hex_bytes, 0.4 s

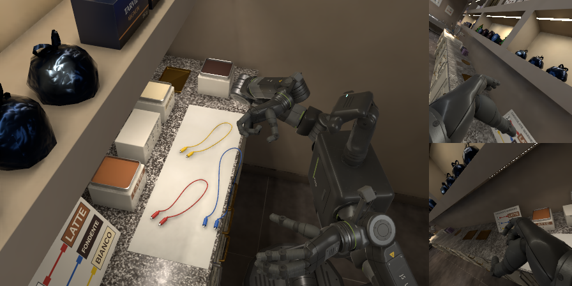R 153 726 736, -12 36 -92, -99 -3 12, 34, tips 16 12 114, 16 78 109, 6 44 75, -10 40 66, -22 39 60. L 139 649 380, -94 16 31, 34 21 92, 96, tips 15 12 123, 21 -106 124, 4 -106 125, -13 -107 122, -28 -104 102. Base. Camera 2046, 3 71 70, 100 -4 0

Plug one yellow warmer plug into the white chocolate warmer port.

35DA116C96FF616930DA281A8A380280B793801800800800800800800800800800800800800800800800000800800800800800800800800800800800800800800800800800800
